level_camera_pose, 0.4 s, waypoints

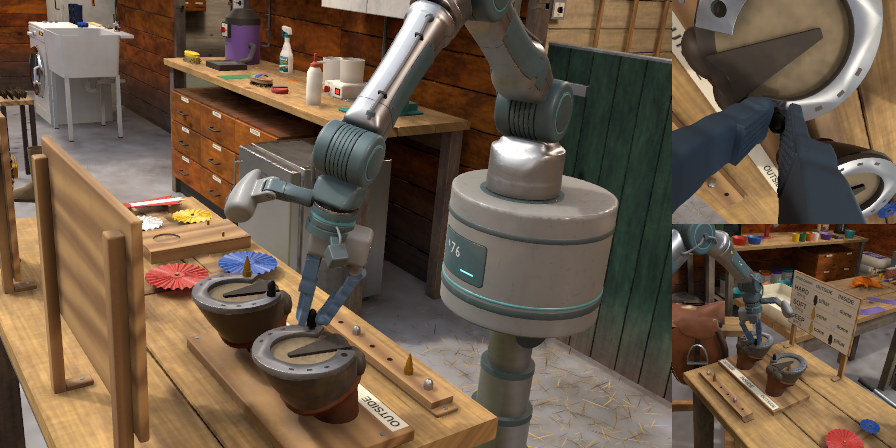R -13 482 957, -18 98 3, -98 -18 13, 11. Base. Camera 622, 2 34 94, 100 -5 0
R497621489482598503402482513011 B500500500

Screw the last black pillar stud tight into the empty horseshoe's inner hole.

R496620490483598504404482520022
